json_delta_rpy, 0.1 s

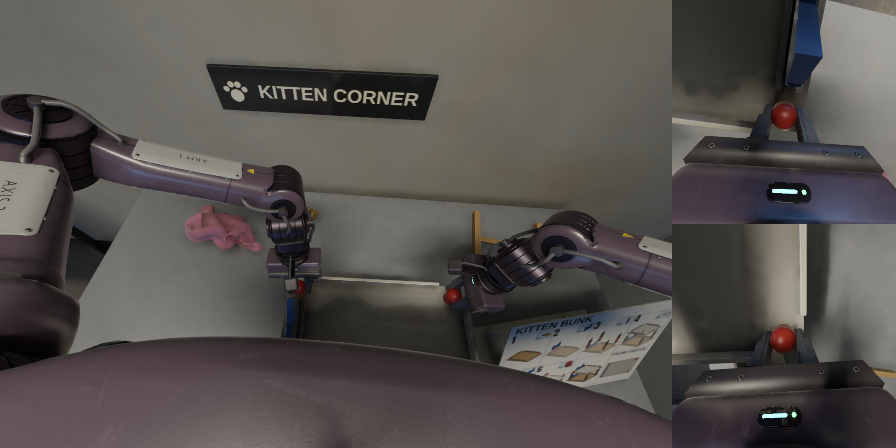R 336 -249 247, -1 21 -98, 100 7 0, 32. L 323 112 247, -24 -3 -97, -10 99 0, 32. Base. Camera 121 5 879, 52 5 -85, 10 -100 0

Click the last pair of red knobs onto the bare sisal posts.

{"right": {"position": {"x": -0.3, "y": -0.1, "z": 2.4}, "grip": 0.01}, "left": {"position": {"x": 0.6, "y": -0.2, "z": 1.9}, "grip": 0.00}}
